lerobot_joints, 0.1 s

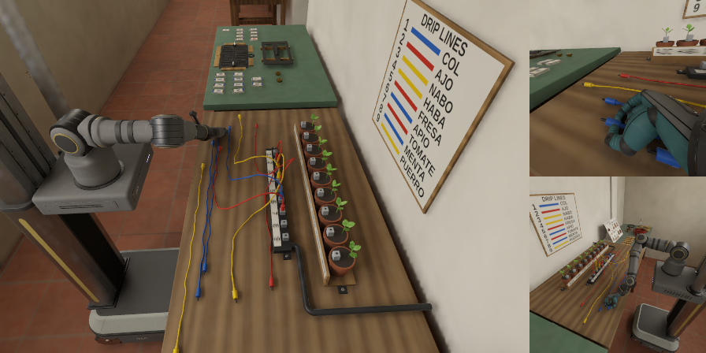R joints 13 83 55 112 9 -42 -10, 405 377 824, -7 74 -67, 100 2 -7, 2, tips 15 27 90, 16 47 91, 6 36 55. Torso joints 593. Base. Camera 547 -718 1613, 4 71 -70, 100 -6 0
{"j1.pos": 12.6, "j2.pos": 83.0, "j3.pos": 55.3, "j4.pos": 112.4, "j5.pos": 8.9, "j6.pos": -42.1, "j7.pos": -9.7, "grip.pos": 3, "thumb_x.pos": 14.8, "thumb_y.pos": 26.7, "thumb_z.pos": 90.3, "index_x.pos": 15.8, "index_y.pos": 47.0, "index_z.pos": 91.5, "middle_x.pos": 5.7, "middle_y.pos": 36.3, "middle_z.pos": 55.4, "t1.pos": 593.4, "forward.pos": 0.0, "left.pos": 0.0, "turn_left.pos": 0.0}

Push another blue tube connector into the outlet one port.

{"j1.pos": 12.4, "j2.pos": 74.2, "j3.pos": 57.6, "j4.pos": 115.8, "j5.pos": 18.2, "j6.pos": -41.4, "j7.pos": -12.8, "grip.pos": 0, "thumb_x.pos": 15.8, "thumb_y.pos": 38.8, "thumb_z.pos": 84.3, "index_x.pos": 17.5, "index_y.pos": 36.0, "index_z.pos": 85.4, "middle_x.pos": 5.7, "middle_y.pos": 37.3, "middle_z.pos": 53.4, "t1.pos": 593.5, "forward.pos": 0.0, "left.pos": -0.2, "turn_left.pos": 0.0}
